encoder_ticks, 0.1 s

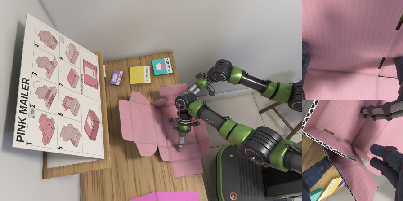R joints 17 -8 107 1 -71 -69, 540 -271 901, 71 42 -57, 16 69 71, 53, tips 0 -36 146, 12 35 147, -12 34 147. L joints -40 42 32 -31 -101 -29, 573 -84 837, 22 4 -97, -26 97 -2, 126, tips 0 76 145, 12 -75 146, -12 -74 147. Torso joints 699. Base. Camera 603 267 1966, 9 -42 -90, -99 -10 -5
2238,1952,3267,2055,1236,1267,53,0,-36,146,12,35,147,-12,34,147,1598,2524,2414,1697,904,1716,126,0,76,145,12,-75,146,-12,-74,147,699,0,0,2048

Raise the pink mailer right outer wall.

2202,1919,3295,2011,1304,1202,50,0,-33,145,12,35,147,-12,34,147,1598,2529,2389,1699,923,1725,119,0,69,148,12,-74,147,-12,-74,147,698,0,0,2048
